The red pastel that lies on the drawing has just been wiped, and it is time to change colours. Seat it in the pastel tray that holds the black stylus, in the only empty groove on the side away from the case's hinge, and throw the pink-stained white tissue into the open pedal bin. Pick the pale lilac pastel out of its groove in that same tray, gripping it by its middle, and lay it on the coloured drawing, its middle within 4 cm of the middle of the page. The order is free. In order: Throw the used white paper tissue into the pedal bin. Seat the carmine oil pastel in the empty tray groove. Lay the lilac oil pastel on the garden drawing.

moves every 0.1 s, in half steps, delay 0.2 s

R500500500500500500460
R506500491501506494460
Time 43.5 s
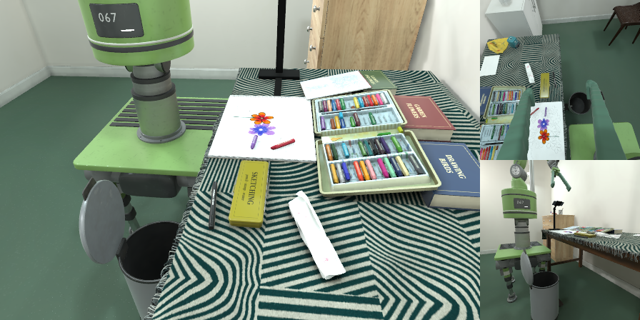C535 R475520434495582443400497506140e438372515

R518500476504514488460
R531502457507524478500
R544502441510534469460
R554500430509540463460
R558498425508540458460
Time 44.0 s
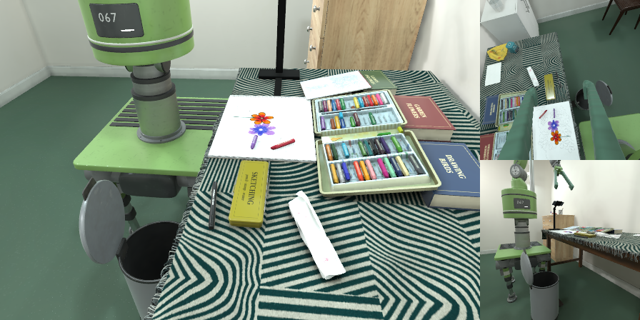C535 R480520428497585447402509520120e439373512

R561498422507540457468
R562498420507540457500
R564498416504538456500
R566498412501538456500
R566500412503538454500
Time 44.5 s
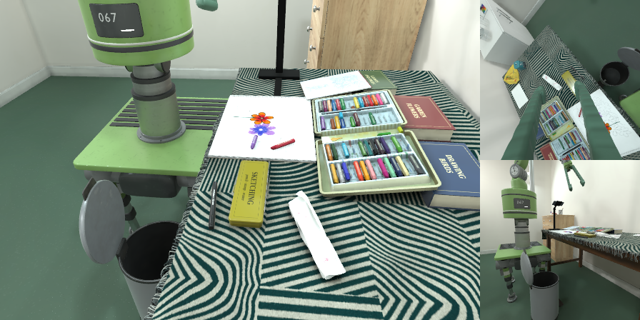C535 R497520406511588453427540556076e444378499

R566502412502538453500
R563510414503538454500
R560522421506536455500
R554536427509536456500
R546550435513536455500
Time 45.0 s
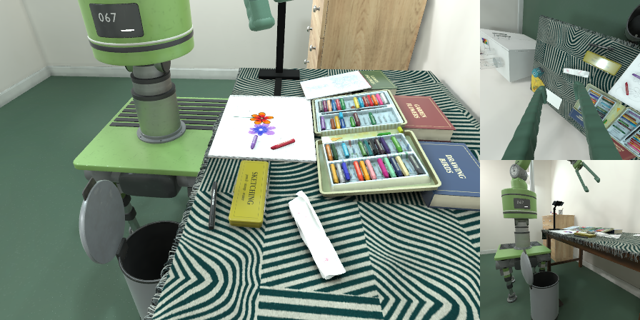C535 R514523383529581449474558577075e450388484

R538564445516536456500
R532578454520536458500
R525594466522536458500
R519606478524536460500
R515614483521536464500
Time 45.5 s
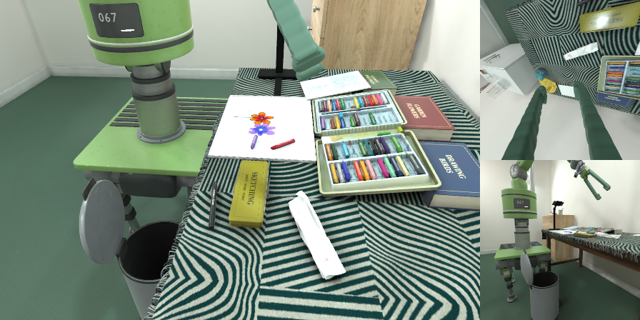C535 R525540368541575448525546585075e457404467

R513620487521536467500
R509622489518536469500
R509620489513538469500
R510616490508538473500
R510610493504534478500
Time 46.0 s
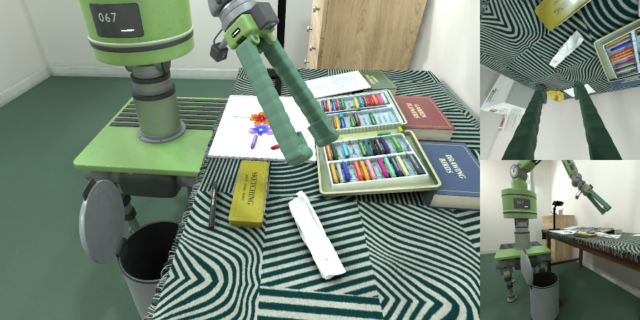C535 R528571362547570446564515575075e463429452

R507590496502528484500
R505562497499520488500
R504534499498512494500
R501514502
R502502503500500500500
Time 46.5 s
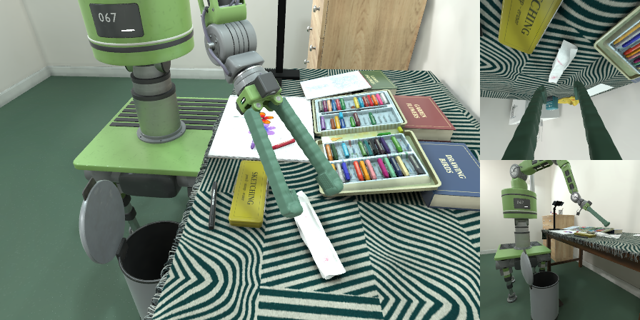C535 R530594360543565437582501557075e471454448

R501500502
hold
hold
R502510496
R505526487
R509546477
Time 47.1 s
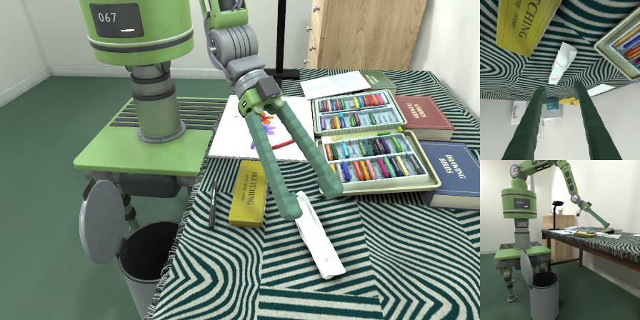C535 R530596360542564436583500555075e472456449

R511560471500502500500
R509558477
R505546489
R501528497
hold
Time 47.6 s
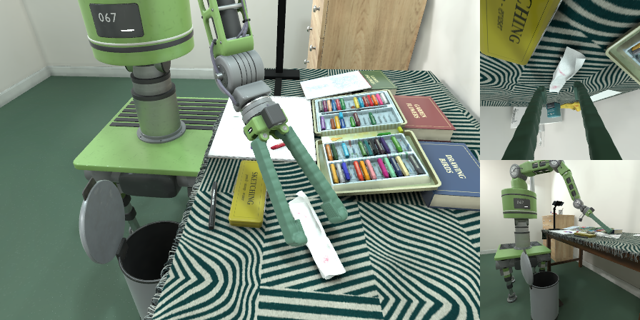C535 R533608354542565436584500555075e472470447

hold
hold
hold
R500502500
R500506500
R500510500
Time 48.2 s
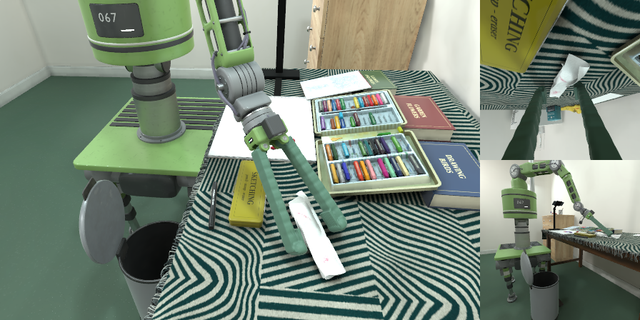C535 R533611354542564436584500555075e472474447

R500510500
R500508500
R500508500
R500510500
R500512500
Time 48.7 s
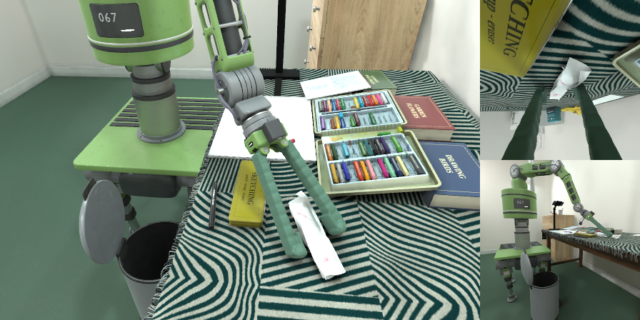C535 R533614354542564436584500555075e472477447

R500500500
hold
hold
hold
hold
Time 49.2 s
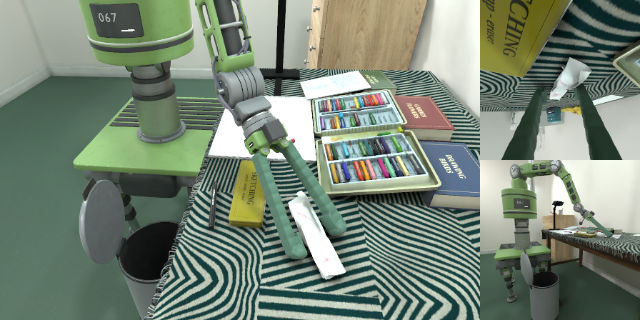C535 R533614354542564436584500555075e472477447

hold
R500500500500500500460
R500500500500500500460
R500500500500500500460
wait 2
R500500500500500500460
R500500500500500500460
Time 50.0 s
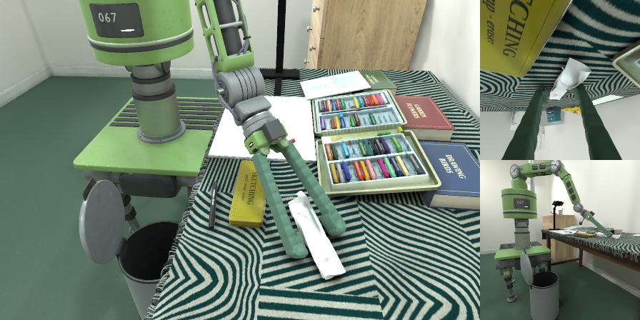C535 R533614354542564436584500555069e472477447

R500500500500500500460
R500500500500500500490
R500502500500500500490
R499502498500500500490
R499502498500500500490
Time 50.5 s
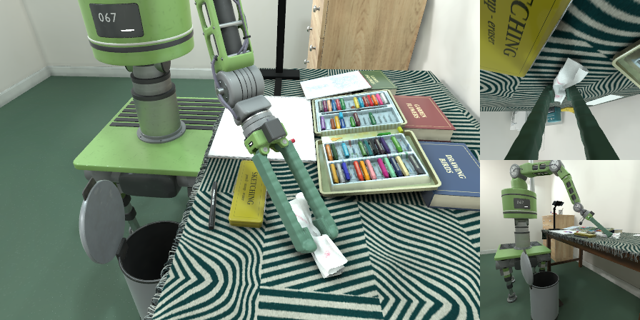C535 R533613354542564436584500555025e472477447

R499502498500500500491
R499502498500500500490
R500502500500500500491
R503500501500500500495
hold
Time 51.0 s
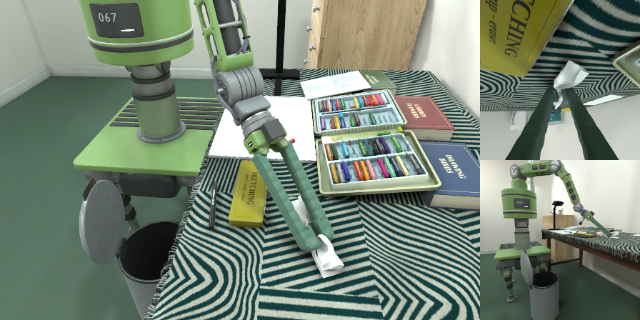C535 R533613354542564436584500555010e472477447

hold
hold
hold
hold
hold
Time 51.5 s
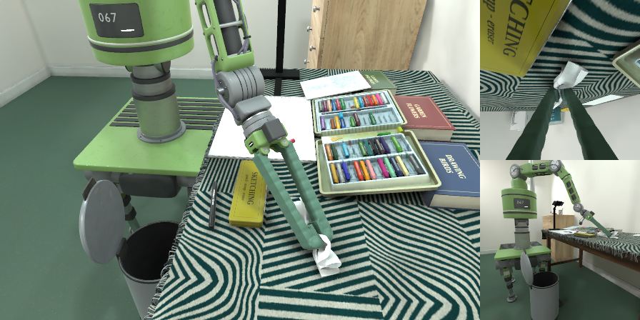C535 R533613354542564436584500555002e472477447

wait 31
R500498500
hold
R500498500
hold
hold
hold
R500476500
R498450501
R492424503
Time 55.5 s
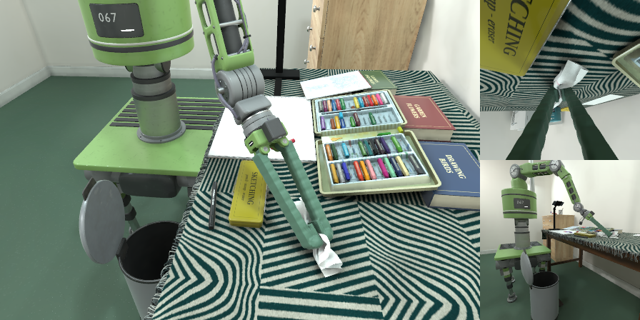C535 R533613354542564436584500555002e472476447

R481414511503502501500
R456418528508506502500
R426432548511510502500
R403456561514514503500
R393478567515516504500
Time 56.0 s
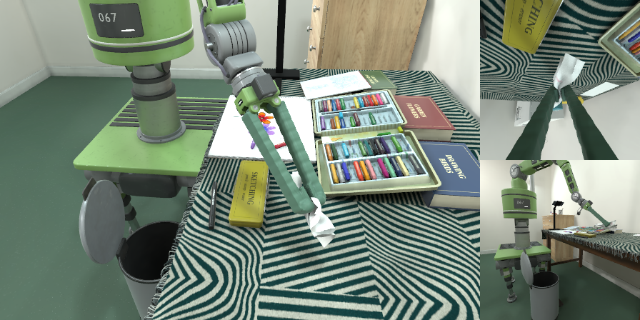C535 R526592359540566437585499552002e470454448

R390494570516516506500
R386502570516518506500
R384504571516518506500
R385504573515520504500
R385504573515520504500
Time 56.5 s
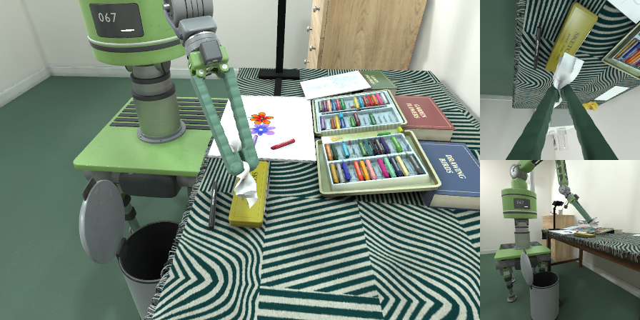C535 R500587375530575441591496540002e461433449

R385502573514520507500
R387502572514522507500
R387504572513524505500
R384506571513524505500
R385508573512524507500
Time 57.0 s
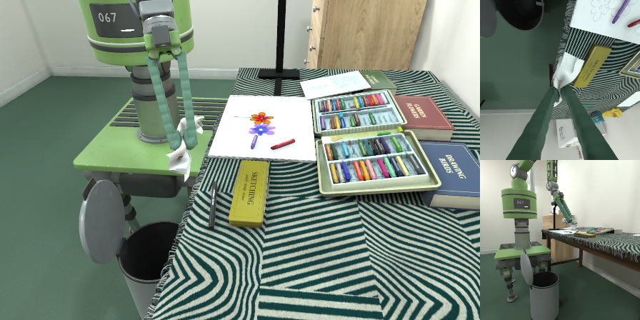C535 R466587397515583447598495520002e451423450

R388520571512526507500
R393540567513526505500
R408568557513526505500
R426592548512524507500
R454612531509518506500
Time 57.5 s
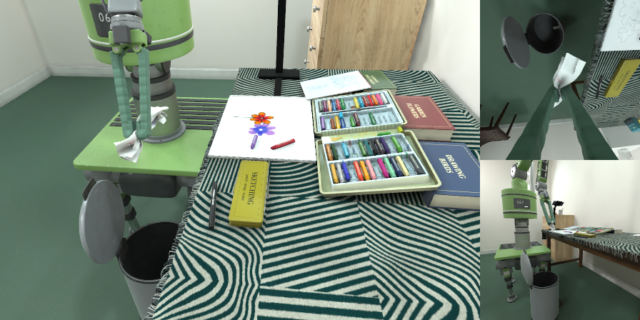C535 R436594417501589455600497497002e439423446

R474624518506512505500
R488630508502508503500
R497630502499506503500
R500630500497506502500
R501630502494504502500
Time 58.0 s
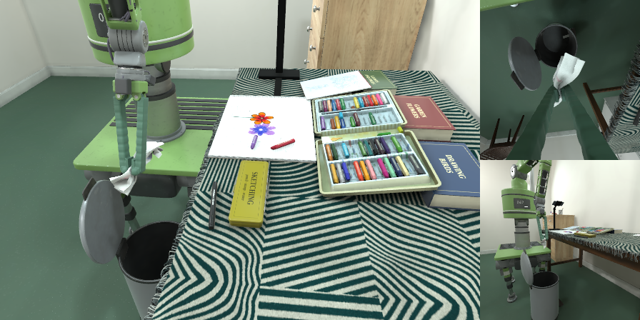C535 R427627423492592461599501484002e438453434

R501628502493504500500
R500626500493504500500
R502620499490504500500
R502608499490504500500
R500580500492502498500
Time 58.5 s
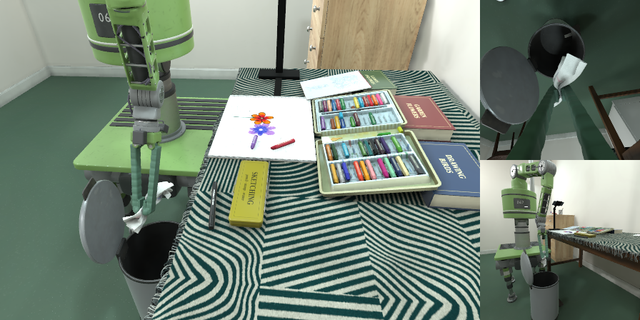C535 R427662423489589456598502479002e442491436

R500550500
R502524499496500498500
hold
hold
R500498500
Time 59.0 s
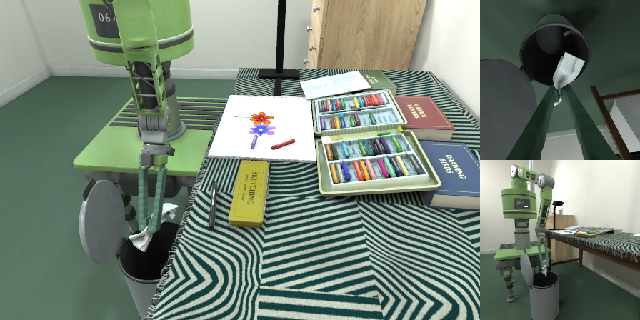C535 R427679423489586451597500477002e443513442

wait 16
R500500500500500500540
R500500500500500500540
R500500500500500500540
R500500500500500500540
R500500500500500500540
R500500500500500500540
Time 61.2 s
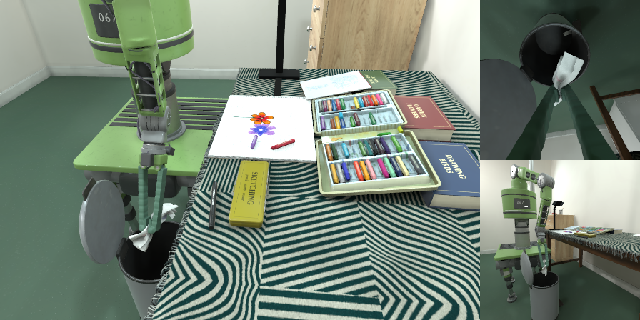C535 R427678423489587451597499478002e442513442

R500500500500500500534
hold
hold
hold
hold
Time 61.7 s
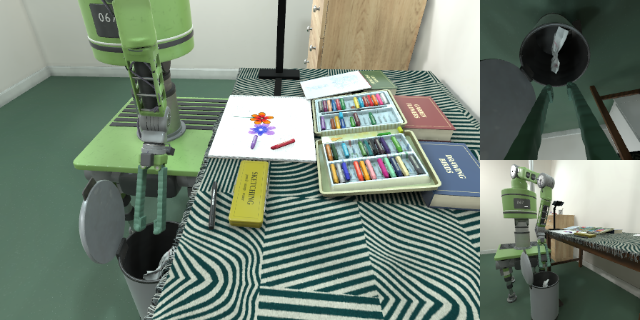C535 R427678423489587451597499478042e442513442

hold
hold
hold
hold
hold
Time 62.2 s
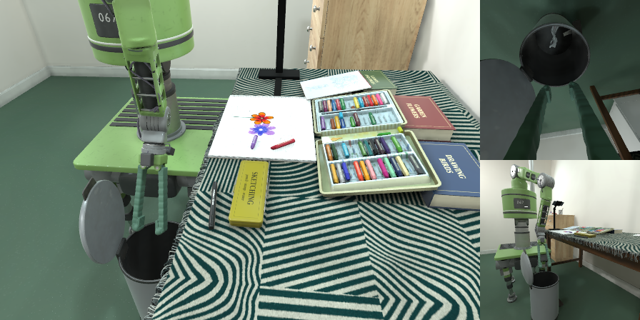C535 R427678423489587451597499478050e442513442

hold
hold
R500476500501500502540
R500446500504500502540
R500418500504498502540
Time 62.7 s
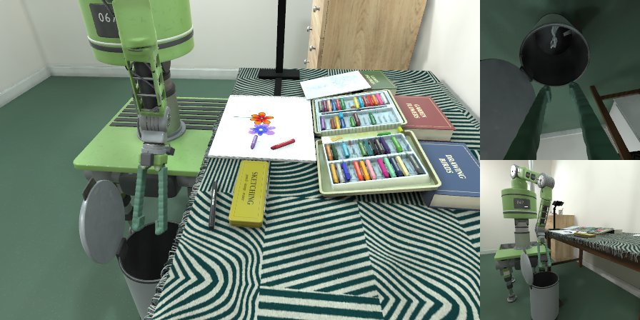C535 R427678423489587451597499478050e442513442

R500398500505498504540
R499384498505498504536
R499380498502498503500
R497380499
R500380500499498503500
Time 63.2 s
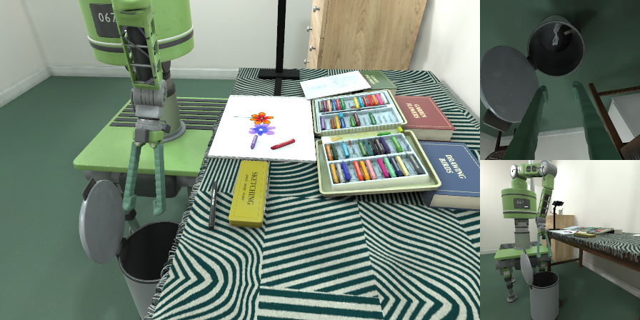C535 R427655423488588454598502479073e445489436

R502380499498498504500
R504380499497498502500
R520384501497494502500
R541392504495488503500
R572414507494480502500
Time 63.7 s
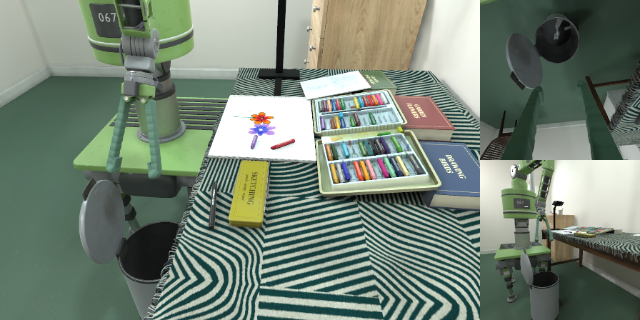C535 R427622423488587453598504481092e446457436

R598440509493474500500
R613468510493470500500
R622486512494468499500
R622496512494470499500
R622500512493472497500
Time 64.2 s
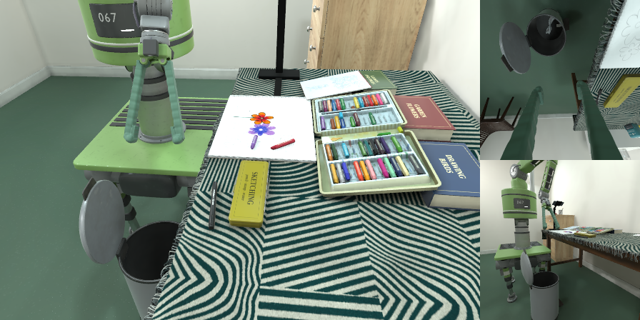C535 R445602424495585447600504498092e462438448

R621500515492472496500
R621500515493472493500
R621500515493474493500
R622498512493476493500
R622498512492478491500
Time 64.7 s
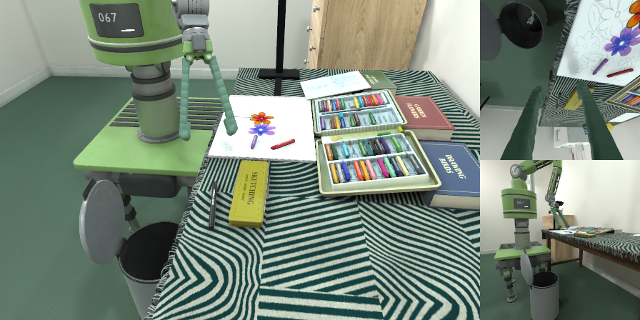C535 R478601428511581443597504525092e483439463

R620498513490480490500
R615500514490480490500
R607500512492482491500
R582498510494488492500
R553498507497492492500
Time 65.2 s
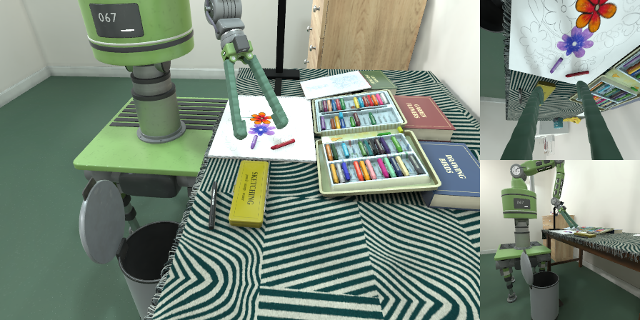C535 R512601431528575440590501543092e497443477

R527500504
R507500500
R500500500500498500500
hold
R499500498
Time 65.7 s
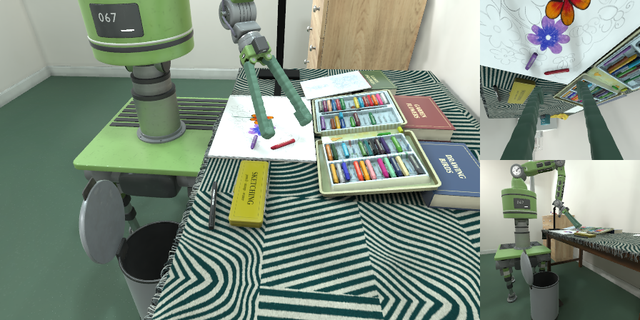C535 R528600433537571440586498551092e500445481

hold
hold
R496520505
R492542510
R491548508
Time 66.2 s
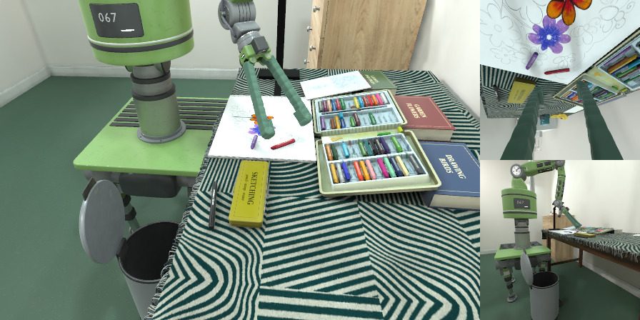C535 R528600433537571440586498551092e500445481

R495540503
R498524501
hold
hold
hold
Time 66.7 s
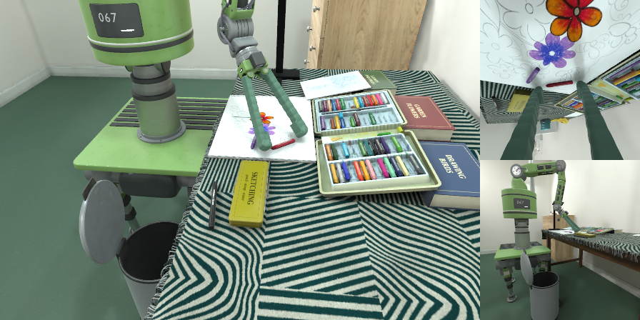C535 R526610434537571440586498551092e502456480

R500502500
R500504500
R500506500
R500508500
R500510500
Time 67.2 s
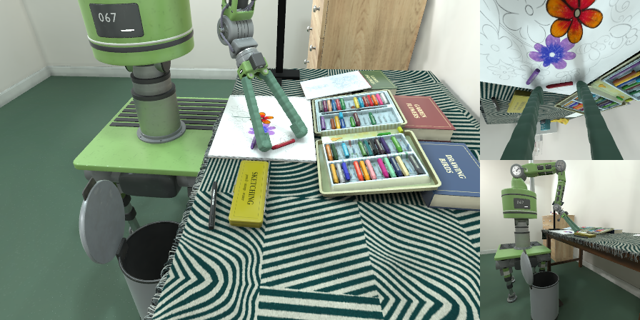C535 R526611435537571440586498551092e502456480

R500512500
R500500500
hold
hold
hold
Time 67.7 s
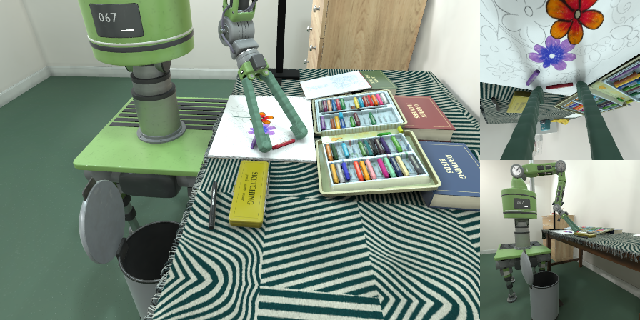C535 R526612434537571440586499551092e503457481

hold
hold
R501500502500500500479
hold
hold
hold
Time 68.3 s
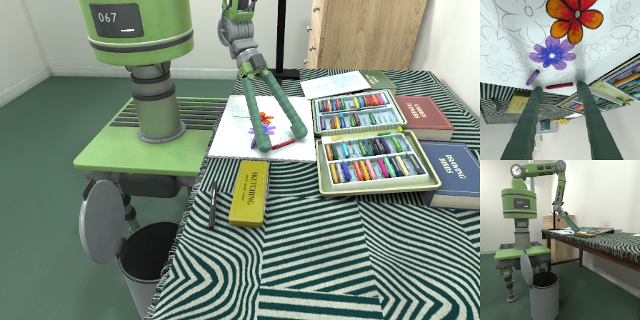C535 R526612435537571440586499551092e502457480

hold
hold
hold
R502502499501502497495
hold
